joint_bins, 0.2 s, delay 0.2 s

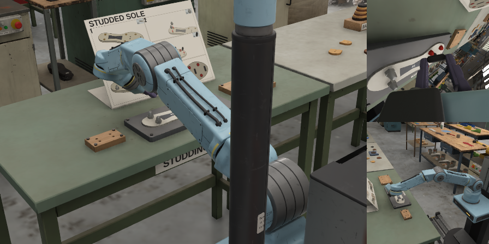R joints 2 65 -9 50 -66 79 -37, 754 -207 958, 2 -74 -67, 46 -59 67, 30. Torso joints 530. Base. Camera -486 617 1608, 71 -54 -45, -61 -79 -3

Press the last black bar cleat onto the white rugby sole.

139 126 125 129 144 119 193 5 128 128 128 128
